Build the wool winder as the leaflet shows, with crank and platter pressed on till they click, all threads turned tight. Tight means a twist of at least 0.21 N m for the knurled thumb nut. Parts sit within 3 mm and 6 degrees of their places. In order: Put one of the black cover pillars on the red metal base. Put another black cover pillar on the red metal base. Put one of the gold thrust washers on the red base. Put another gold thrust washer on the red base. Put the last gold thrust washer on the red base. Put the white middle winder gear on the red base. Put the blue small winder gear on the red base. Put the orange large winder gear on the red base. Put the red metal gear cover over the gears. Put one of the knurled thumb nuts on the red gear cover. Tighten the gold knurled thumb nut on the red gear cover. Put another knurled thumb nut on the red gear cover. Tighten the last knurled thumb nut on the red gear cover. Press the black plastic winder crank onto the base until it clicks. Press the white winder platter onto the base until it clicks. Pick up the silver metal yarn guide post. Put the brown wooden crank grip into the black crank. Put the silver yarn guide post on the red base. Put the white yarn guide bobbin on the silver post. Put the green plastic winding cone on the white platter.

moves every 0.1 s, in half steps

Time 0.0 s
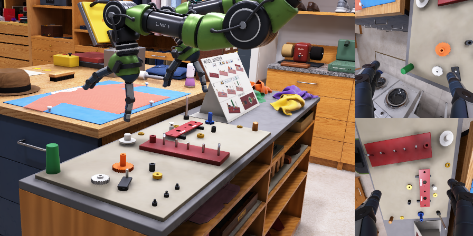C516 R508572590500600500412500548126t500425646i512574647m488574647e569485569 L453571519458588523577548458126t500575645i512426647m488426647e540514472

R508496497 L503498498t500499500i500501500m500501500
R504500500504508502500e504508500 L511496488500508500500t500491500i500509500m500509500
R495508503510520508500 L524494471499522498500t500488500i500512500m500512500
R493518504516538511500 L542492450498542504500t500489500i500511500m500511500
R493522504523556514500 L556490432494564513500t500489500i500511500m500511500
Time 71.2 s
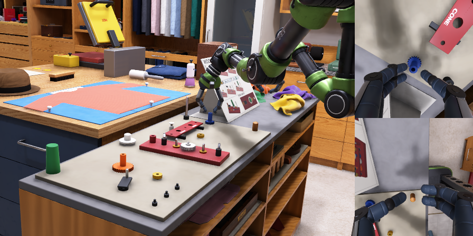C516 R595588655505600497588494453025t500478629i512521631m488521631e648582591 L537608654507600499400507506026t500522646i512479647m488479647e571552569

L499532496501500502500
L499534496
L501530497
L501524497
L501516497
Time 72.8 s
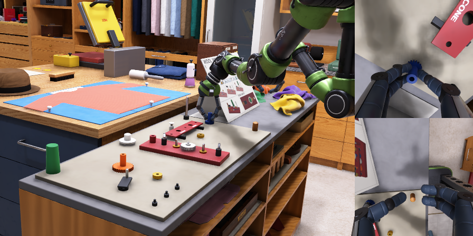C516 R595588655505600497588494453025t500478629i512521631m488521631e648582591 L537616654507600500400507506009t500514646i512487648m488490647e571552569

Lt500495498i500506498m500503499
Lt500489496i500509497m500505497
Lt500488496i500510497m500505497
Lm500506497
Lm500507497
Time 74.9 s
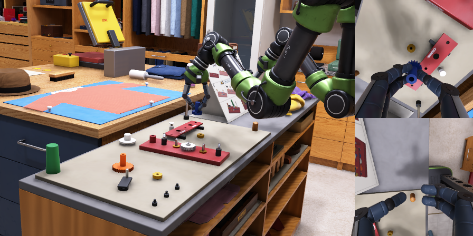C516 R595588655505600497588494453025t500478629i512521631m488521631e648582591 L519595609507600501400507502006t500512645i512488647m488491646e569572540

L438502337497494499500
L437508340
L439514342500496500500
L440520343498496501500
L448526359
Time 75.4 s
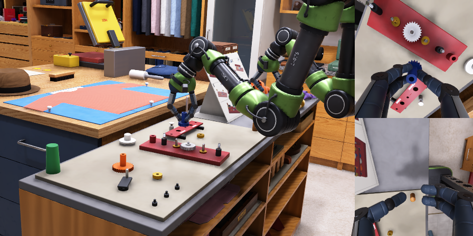C516 R595588655505600497588494453025t500478629i512521631m488521631e648582591 L506598577508600501400508499006t500512645i512488647m488491646e571579521

L459532388
L474530424500498500500
L487520458
hold
L499502496498500501500
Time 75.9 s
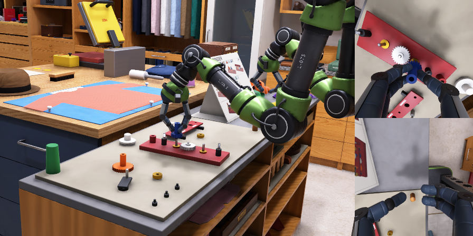C516 R595588655505600497588494453025t500478629i512521631m488521631e648582591 L501602564508600501400508498006t500512645i512488647m488491646e575580513

hold
hold
L503504501496500501500
L503508501494500502500
L501512502
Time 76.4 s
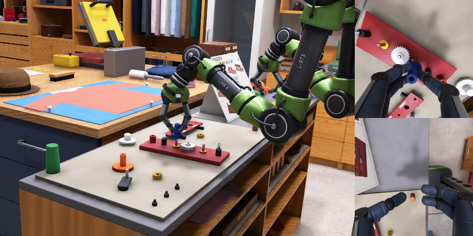C516 R595588655505600497588494453025t500478629i512521631m488521631e648582591 L502603565507600498400507498006t500512645i512488647m488491646e575580514

L500512500497500499500
L502512499
L502512499
L501514497
L501518497
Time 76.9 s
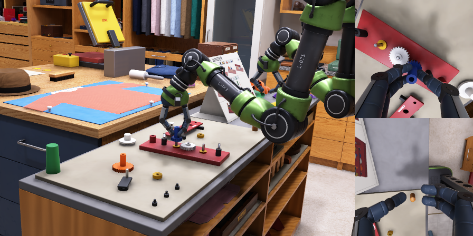C516 R595588655505600497588494453025t500478629i512521631m488521631e648582591 L501606565508600497400508498006t500512645i512488647m488491646e575580513

L502522499
L502522499t500491496i500509496m500507497
L502520499t500497499i500503499m500503499
L502514499t500501500i500499500m500499500
L502510499t500502500i500498500m500498500
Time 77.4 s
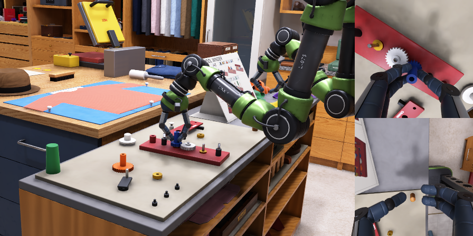C516 R595588655505600497588494453025t500478629i512521631m488521631e648582591 L501610565508600497400508498009t500514646i512487647m488490647e576581512

Lt500503500i500497500m500497500
Lt500504500i500496500m500496500
Lt500506500i500494500m500492500
Lt500503500i500496500m500494500
Li500498499
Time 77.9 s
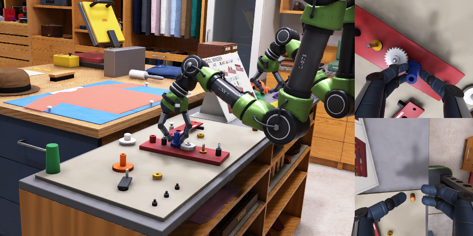C516 R595588655505600497588494453025t500478629i512521631m488521631e648582591 L501611565508600497400508498021t500519646i512481647m488482647e576581512

L502488499
L502472499
L501454497t500503500i500498500m500497500
L499444496
L492440488500498500500
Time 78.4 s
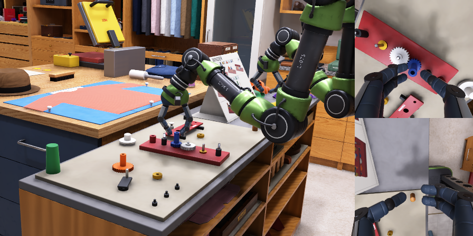C516 R595588655505600497588494453025t500478629i512521631m488521631e648582591 L501604564508600497400508498025t500522646i512480646m488480647e575580513

L479442475501496502500
L459450455501494502500
L436460432501494502500
L421478416501492502500
L416500409501492502500
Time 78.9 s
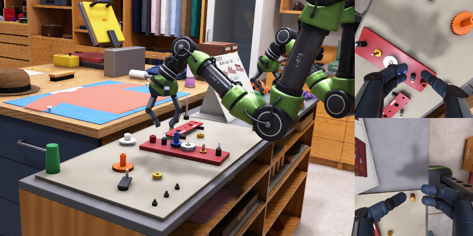C516 R595588655505600497588494453025t500478629i512521631m488521631e648582591 L490596553507600499400507493026t500522646i512479647m488479647e569579515

L422524415501492502500
L434544426502492503500
L451560444
L469566463
L484556479501498502500
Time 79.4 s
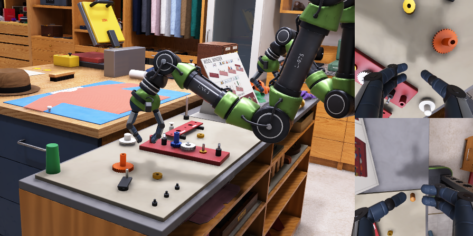C516 R595588655505600497588494453025t500478629i512521631m488521631e648582591 L478606541506600500401506489026t500522646i512479647m488479647e567579511

L493534490
hold
hold
hold
hold
R502496499 L502496499
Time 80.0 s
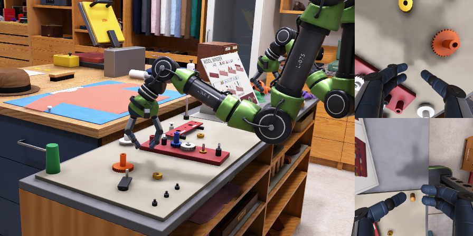C516 R595588655505600497588494453025t500478629i512521631m488521631e648582591 L478609540506600501401506489026t500522646i512479647m488479647e568579510

R502488499e500488500 L502488499e500488500
R502476499e500474500 L502474499e500474500
R502460499e502458499 L502458499e500458500
R502446499e498450501 L502446499e500450500
R502434499e496446508 L502434499e497444502
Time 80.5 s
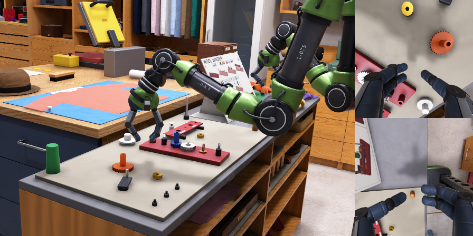C516 R595581655505600498588494453025t500478629i512521631m488521631e648576591 L478602540506600501401506489026t500522646i512479647m488479647e568574510

R502432499e496446508 L502432499e497444502
R502438499e496446505 L502436499e498444501
R502442499e498446501 L502442499e498446501
R502444499e498446501 L502444499e500446500
R502446499e500446500 L502446499e500446500
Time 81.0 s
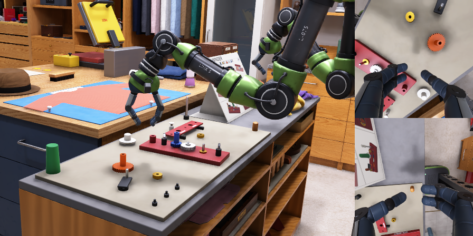C516 R595569655505600497588494453025t500478629i512521631m488521631e647565592 L478589540506600501401506489026t500522646i512479647m488479647e567563510

R502446499e500446500 L502446499e500446500
R502446499e500446500 L502446499e500446500
R502446499e500446500 L503446501e500446500
R502444499e498446501 L503444501e500446500
R502444499e498446501 L502444499e500446500
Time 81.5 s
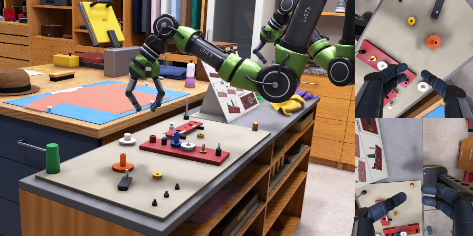C516 R594558655505600497588494453025t500478629i512521631m488521631e647554592 L478578540506600501401506489026t500522646i512479647m488479647e567551510

R502446499e500446500 L502444499e500446500
R502446499e500446500 L502444499e500446500
R502448499e502446499 L502448499e500446500
R503454501e504446495 L502454499e502446499
R503468501e504454492 L502468499e504456499
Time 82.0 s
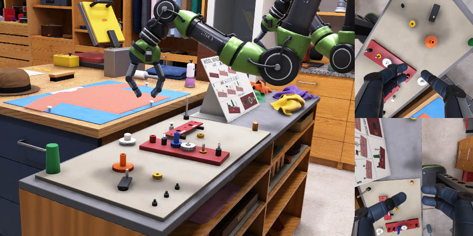C516 R594547655505600498588495453025t500478629i512521631m488521631e647543591 L478568540506600501401506489026t500522646i512479647m488479647e568540510

R503482498 L502482499
hold
hold
hold
L501500497
L494516492
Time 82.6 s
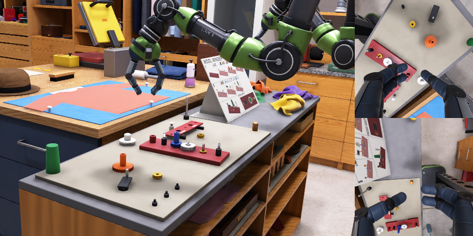C516 R595546655505600497588494453025t500478629i512521631m488521631e648539590 L478567540506600501401506489026t500522646i512479647m488479647e568537510

L488538482
L475568469
R502498499 L464592457
L457612449
L454620444500500500500
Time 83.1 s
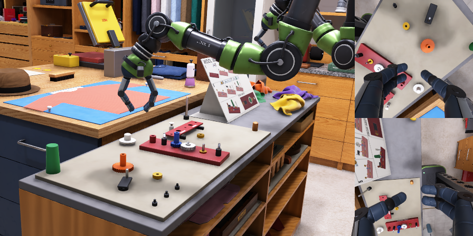C516 R595546655505600497588495453025t500478629i512521631m488521631e648539591 L472581534506600501401506489026t500522646i512479647m488479647e567537509

L454622444
L456616448
L463598455
L472576465
L483544478
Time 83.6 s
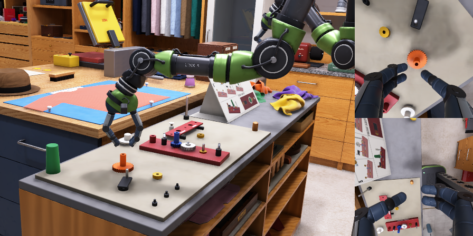C516 R594546655505600497588494453025t500478629i512521631m488521631e648539591 L463604524507600501401507489026t500522646i512479647m488479647e561535508

L492522488
hold
L502500499
hold
hold
hold
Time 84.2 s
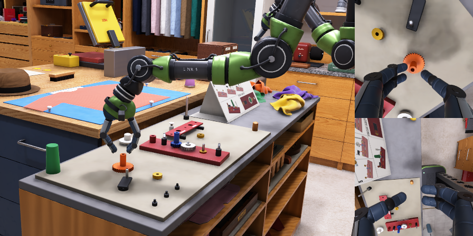C516 R595546655505600497588494453025t500478629i512521631m488521631e648539591 L462606523506600500401506489026t500522646i512479647m488479647e560535508

L501506502
L502516503501500497500
L502526503
L502532503
L503534501
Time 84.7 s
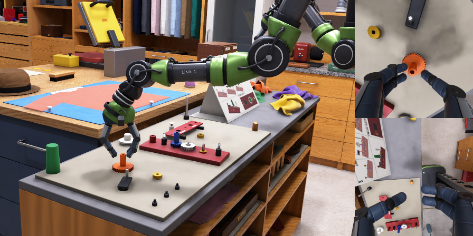C516 R594546655505600497588494453025t500478629i512521631m488521631e648539591 L462611523508600501401508489026t500522646i512479647m488479647e558534508

L503532501
L502524499
L502516499
hold
hold
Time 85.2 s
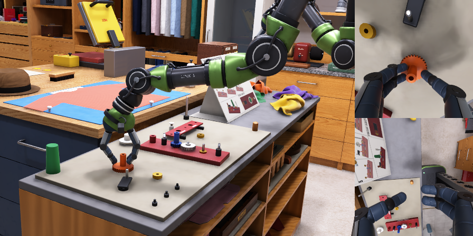C516 R594546655505600497588494453025t500478629i512521631m488521631e648539591 L462615523508600501401508489026t500522646i512479647m488479647e557534508

hold
Lt500496500i500504500m500505500
Lt500495500i500505500
Lt500495500i500505500m500505500
Lt500495500i500505500m500505500
Lt500495500i500505500m500505500
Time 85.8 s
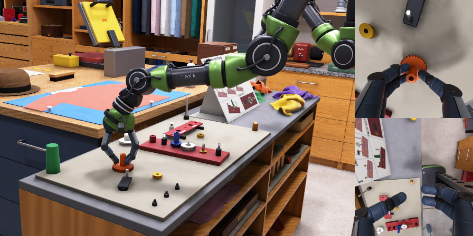C516 R594546655505600497588494453025t500478629i512521631m488521631e648539591 L462615523508600501401508489014t500516646i512485647m488485647e557534508

Lt500495500i500505500m500505500
Lt500495500i500505500m500506500
Lt500500499i500500499m500506500
Lt500496499i500503499m500502499
Lt500491496i500507497m500505497
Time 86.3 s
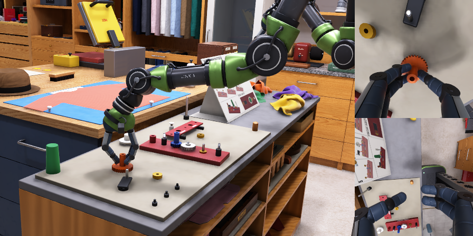C516 R595546655505600497588494453025t500478629i512521631m488521631e648539591 L462615523508600501401508489009t500514646i512487647m488489647e557534508

Lt500489495i500508497m500506496
Lt500490496
Li500508497m500507497
Lt500492497
hold
hold
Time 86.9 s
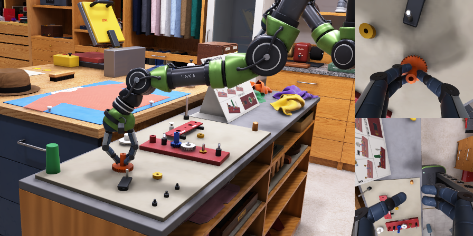C516 R594546655505600497588494453025t500478629i512521631m488521631e648539591 L462615523508600501401508489007t500512645i512487647m488489646e557534508

L503480501
L507458503
L518434510
L537422516
L562424529
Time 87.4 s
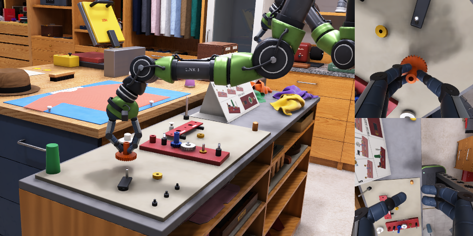C516 R594546655505600497588494453025t500478629i512521631m488521631e648539591 L465605525507600501401507489007t500512645i512487647m488489646e561535508

L580436538t500491496i500509496m500508497
L602458550499500498500t500489496i500510496m500509497
L618476559t500488495i500511496m500510496
L631490564499500496500
L636496568
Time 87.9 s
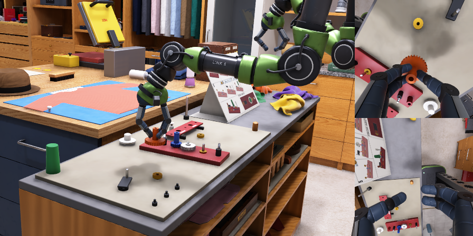C516 R595546655505600497588494453025t500478629i512521631m488521631e648539591 L488598537508600500401508489006t500512645i512488646m488490646e579539506

L639498569
L639500566
L636504564499500498500
L627510562
L603518552
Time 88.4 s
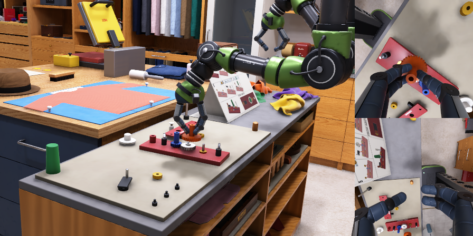C516 R595546655505600497588494453025t500478629i512521631m488521631e648539591 L515599550508600499401508489006t500512645i512488646m488490646e593539498

L577524538501500497500
L548518521
L524510511t500490496i500509496m500508497
Lt500492497i500508497m500506498
hold
